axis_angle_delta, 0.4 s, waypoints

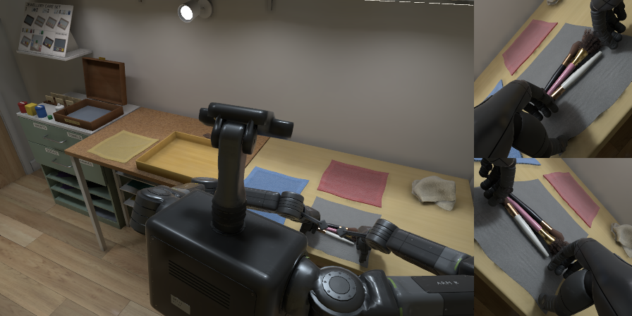R 487 -210 773, 4 0 -100, 94 34 4, 37, tips 15 21 125, 21 73 126, 4 73 125, -13 73 121, -27 76 109. L 473 -34 774, 4 0 -100, -98 18 -4, 37, tips 15 -21 124, 21 -73 126, 4 -73 125, -12 -74 122, -27 -75 109. Base. Camera -337 -272 1602, 71 46 -54, 54 -84 -1

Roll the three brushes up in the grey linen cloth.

right position: 0.0 0.0 -0.7; gripper: 3.7; thumb: 0.0 0.0 0.0; index: 0.0 0.0 0.0; middle: 0.0 0.0 0.0; ring: 0.0 0.0 0.0; little: 0.0 0.0 0.0
left position: 0.0 0.0 -0.7; gripper: 3.8; thumb: 0.0 0.0 0.0; index: 0.0 0.0 0.0; middle: 0.0 0.0 0.0; ring: 0.0 0.0 0.0; little: 0.0 0.0 0.0
base: 0.0 0.0 0.0
